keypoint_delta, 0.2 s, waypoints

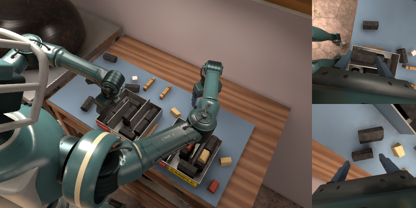R 229 863 659, -1 100 0, -96 -1 -30, 87. L -199 797 587, -31 93 21, 57 0 82, 70. Base. Camera 944, 1 80 60, 100 -1 0

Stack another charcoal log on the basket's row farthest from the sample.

R504503501497500500506501503 L501499494496501496502500503 B501500500
